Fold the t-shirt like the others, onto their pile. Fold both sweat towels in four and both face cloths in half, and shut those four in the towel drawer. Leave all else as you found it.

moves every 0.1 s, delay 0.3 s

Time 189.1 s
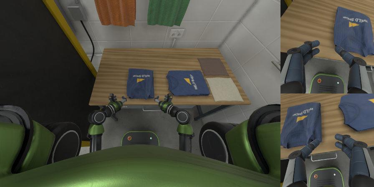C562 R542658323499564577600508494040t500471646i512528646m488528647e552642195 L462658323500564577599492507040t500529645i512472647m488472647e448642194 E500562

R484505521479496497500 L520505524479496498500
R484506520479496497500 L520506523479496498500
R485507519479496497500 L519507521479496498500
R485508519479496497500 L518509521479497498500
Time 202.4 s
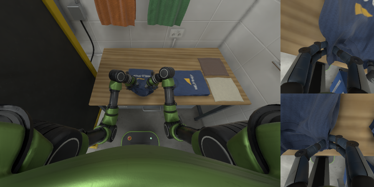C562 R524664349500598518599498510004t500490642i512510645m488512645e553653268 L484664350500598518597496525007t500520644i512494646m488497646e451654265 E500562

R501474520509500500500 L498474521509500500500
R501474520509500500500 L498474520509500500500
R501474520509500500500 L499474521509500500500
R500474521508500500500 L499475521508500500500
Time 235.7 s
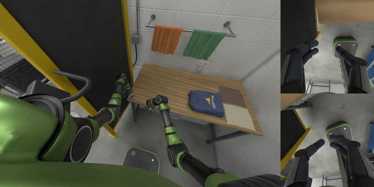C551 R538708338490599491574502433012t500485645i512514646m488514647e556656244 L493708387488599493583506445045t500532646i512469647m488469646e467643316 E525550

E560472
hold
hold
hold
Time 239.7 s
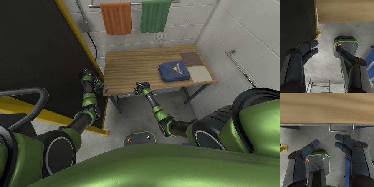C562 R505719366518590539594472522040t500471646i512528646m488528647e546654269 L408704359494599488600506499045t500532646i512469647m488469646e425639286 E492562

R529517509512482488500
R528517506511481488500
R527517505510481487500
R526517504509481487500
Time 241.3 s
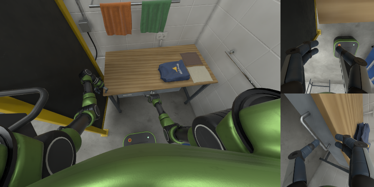C562 R533740371503559580525422557040t500471646i512528646m488528647e552656260 L408704360494599488600506499045t500532646i512469647m488469646e425639286 E492562

R510514484502480488500
R507510487501485491500
hold
hold
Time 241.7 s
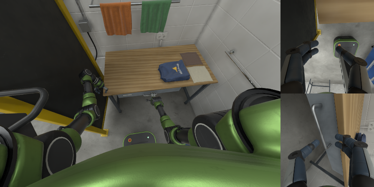C562 R536744367494558581503419558040t500471646i512528646m488528647e553656258 L408704360494599488600506499045t500532646i512469647m488469646e425639286 E492562

hold
hold
hold
hold
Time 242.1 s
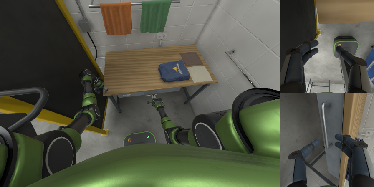C562 R537746365489558581492418557040t500471646i512528646m488528647e554656256 L408704360494599488600506499045t500532646i512469647m488469646e425639286 E492562

hold
R500499500
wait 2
R499505505t500505500i500496500m500496500
R499511511501500500500
R498516516t500504500i500496500
R498518518t500506498i500496499m500495499
R498517519t500501500i500499500m500499500
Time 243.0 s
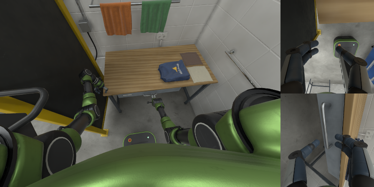C562 R537748367489558581492418557035t500474646i512526646m488525647e553656259 L408703360494599488600506499045t500532646i512469647m488469646e425639286 E492562

R498516519
R497515520t500498501i500500501
R497514519
R498510514
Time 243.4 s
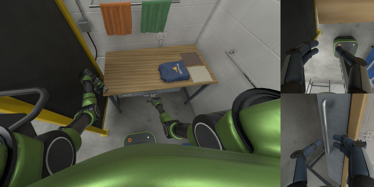C562 R536753373489557581492418557029t500477645i512524646m488523646e552654269 L408704360494599488600506499045t500532646i512469647m488469646e425639286 E492562

hold
hold
hold
hold
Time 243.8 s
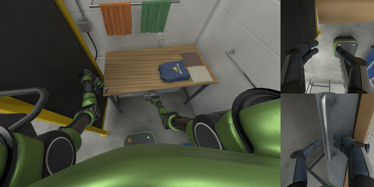C562 R535757378489557581492418556030t500476645i512523647m488523646e550651280 L408704359494599488600506499045t500532646i512469647m488469646e425639286 E492562

hold
Rt500504500i500495500m500496500
Rt500505500m500495500
Rt500505500i500495500
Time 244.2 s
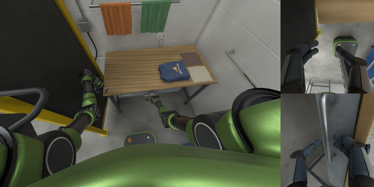C562 R535757378489557581492418557030t500476645i512523647m488523646e550651281 L408703359494599488600506499045t500532646i512469647m488469646e425639286 E492562

Rt500505500i500494500m500495500
Rt500505500i500495500m500495500
Rt500505500i500494500m500495500
Rt500505500i500494500m500495500
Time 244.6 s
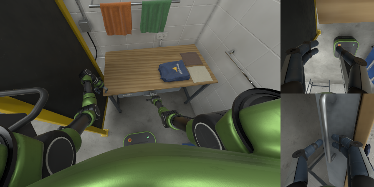C562 R535758378489557581492418557021t500481645i512519647m488519646e550651281 L408704359494599488600506499045t500532646i512469647m488469646e425639286 E492562

Rt500505500i500494500m500495500
Rt500505500i500494500m500495500
Rt500505500i500494500m500495500
Rt500505500i500494500m500495500
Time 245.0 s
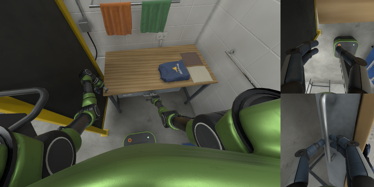C562 R535758378489557581492418557009t500486646i512512647m488513647e550651281 L408704359494599488600506499045t500532646i512469647m488469646e425639286 E492562

Rt500503500m500495500
Rt500506497i500495497m500496498
Rt500517490i500486492m500488493
Rt500527482i500478487m500480488
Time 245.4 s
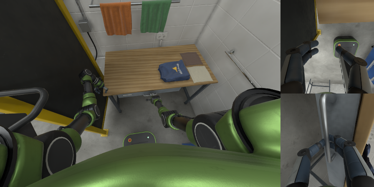C562 R535758378489557581492418557000t500491646i512507648m488508647e550651281 L408704359494599488600506499045t500532646i512469647m488469646e425639286 E492562

Rt500529480i500476486m500478487
Rt500527482i500479488m500481490
Rt500525484
Rm500484491
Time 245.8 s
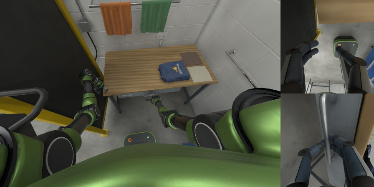C562 R535758377489558581492418557000t500496642i512500644m488501643e550651281 L408704359494599487600506499045t500532646i512469647m488469646e425639285 E492562

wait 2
R501495498t500525483
R501494494
R502493488
R503492481
R503492474501500501500
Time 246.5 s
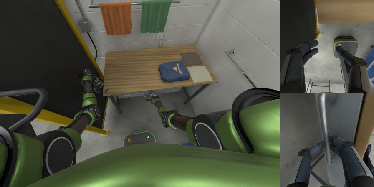C562 R535758377489557581492418557000t500496643i512500644m488501643e550651281 L408704359494599488600506499045t500532646i512469647m488469646e425639285 E492562

R504493469503500501500
R504495466505500501500
R504496464
R504496463504500500500
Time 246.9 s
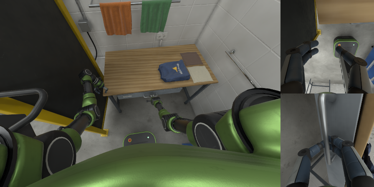C563 R536758371489557581493418557000t500495643i512499644m488500643e551654270 L408704359494599487600506499045t500532646i512469647m488469646e425639285 E492562

R504497463
R505497462
R505498462
R505498462
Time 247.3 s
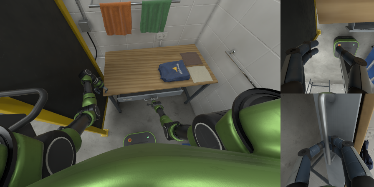C562 R537758363489554583493416554000t500495643i512499644m488500643e552655262 L408703359494599488600506499045t500532646i512469647m488469646e425639285 E492562

R504498462
R504499461
R504499461
R505499461
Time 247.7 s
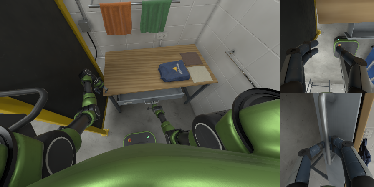C562 R538758351489553584493415553000t500496642i512499644m488500643e555656248 L408704359494599488600506499045t500532646i512469647m488469646e425639286 E492562

R505499461
R504500463
R504500466
R503500472
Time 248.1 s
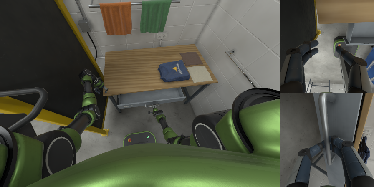C562 R540759341489553584493415553000t500497642i512499644m488500643e556655239 L408704359494599488600506499045t500532646i512469647m488469646e425639286 E492562

R503500477
R502499483t500524484
R501499488
hold
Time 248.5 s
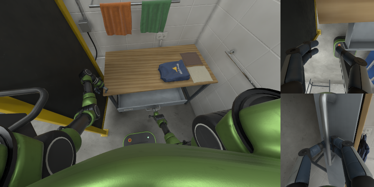C562 R541759333489553584493415553000t500497642i512499644m488500643e558655234 L408704360494599488600506499045t500532646i512469647m488469646e425639286 E492562

hold
hold
hold
R500499495
